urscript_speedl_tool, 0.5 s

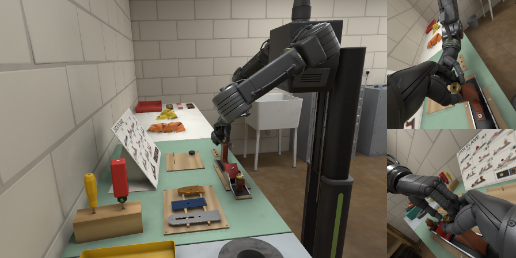R 129 376 1141, 36 21 -91, -93 -1 -37, 19, tips 12 17 104, 13 62 106, 5 36 65, -8 34 55, -18 33 50. L 131 368 1134, 0 100 -1, 38 -1 -93, 30, tips 13 -17 104, 20 -61 105, 5 -59 104, -9 -33 56, -18 -33 50. Base. Camera 1357, -1 27 96, 100 3 0

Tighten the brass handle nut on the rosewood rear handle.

speedl(in_tool([0.000, -0.001, 0.000, 0.00, 0.00, 0.00]), a=5) # right
rq_move(218) # right
set_thumb([0.000, 0.011, 0.000]) # right
set_index([0.000, -0.011, 0.000]) # right
set_middle([0.001, -0.002, -0.009]) # right
set_ring([0.000, 0.000, 0.002]) # right
set_little([0.000, 0.000, 0.000]) # right
speedl(in_tool([0.000, 0.000, 0.000, 0.00, 0.00, 0.00]), a=5) # left
rq_move(187) # left
set_thumb([-0.001, -0.011, 0.000]) # left
set_index([0.000, 0.010, 0.000]) # left
set_middle([-0.001, 0.014, -0.001]) # left
set_ring([0.000, 0.000, 0.000]) # left
set_little([0.000, 0.000, 0.000]) # left
set_base([0.000, 0.000, 0.000])
